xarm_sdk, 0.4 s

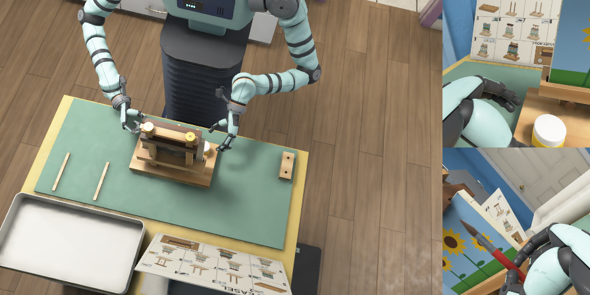R 458 -104 132, 17 99 -2, 99 -17 -2, 0, tips 14 30 90, 16 47 91, 6 37 54. L 431 129 102, 40 -57 -72, -81 -58 1, 59, tips 13 -4 105, 20 -75 106, 6 -75 106. Base. Camera 999 161 1312, -41 -1 -91, -21 97 9
right.set_servo_cartesian([458.5, -103.9, 131.9, -122.0, -88.3, 22.2])
right.set_gripper_position(0)
right.move_thumb(14.4, 29.6, 90.0)
right.move_index(15.5, 46.9, 91.1)
right.move_middle(5.6, 36.8, 54.5)
left.set_servo_cartesian([430.8, 129.3, 102.0, 179.0, -44.3, -53.8])
left.set_gripper_position(617)
left.move_thumb(12.8, -3.8, 104.7)
left.move_index(19.8, -74.7, 105.8)
left.move_middle(5.8, -75.0, 105.7)
base.move(0.0, 0.0, 0.0)

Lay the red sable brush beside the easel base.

right.set_servo_cartesian([458.5, -102.9, 128.5, -114.9, -88.6, 14.9])
right.move_thumb(15.2, 32.0, 88.6)
right.move_index(16.5, 43.7, 89.9)
right.move_middle(5.5, 36.8, 54.4)
left.set_servo_cartesian([431.0, 129.4, 101.8, 179.0, -44.3, -53.8])
left.set_gripper_position(620)
left.move_thumb(12.9, -3.2, 104.7)
left.move_index(19.8, -75.0, 105.8)
left.move_middle(5.7, -75.2, 105.7)
